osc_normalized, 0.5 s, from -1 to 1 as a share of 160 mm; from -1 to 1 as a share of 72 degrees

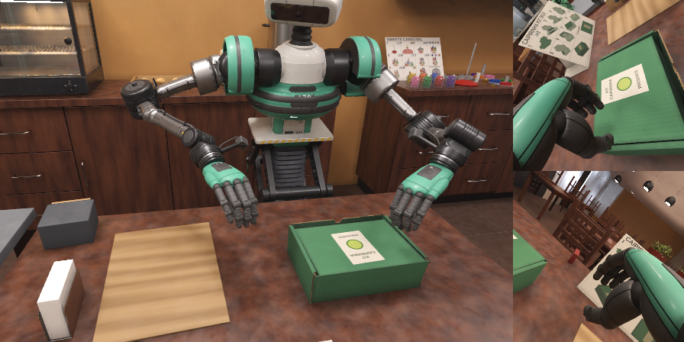R 553 -255 930, 47 19 -86, 80 31 51, 41, tips 15 18 124, 21 75 125, 4 75 125, -12 76 121, -27 78 109. L 575 110 907, 6 -10 -99, -35 93 -11, 41, tips 15 -19 124, 21 -74 126, 4 -74 125, -13 -75 122, -28 -77 109. Base. Camera 1144 -342 1331, -88 17 -44, 18 98 2

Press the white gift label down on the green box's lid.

[0.000, 0.000, 0.000, 0.000, 0.000, 0.000, 0.14, 0.000, 0.000, 0.000, 0.000, 0.000, 0.000, 0.000, 0.000, 0.000, 0.000, 0.000, 0.000, 0.000, 0.000, 0.000, -0.157, 0.659, 0.086, -0.079, -0.035, 0.198, 0.14, 0.000, 0.000, 0.000, 0.001, -0.006, 0.002, 0.000, -0.008, 0.000, 0.000, 0.000, 0.000, 0.000, 0.000, 0.000, 0.000, 0.000, 0.000]
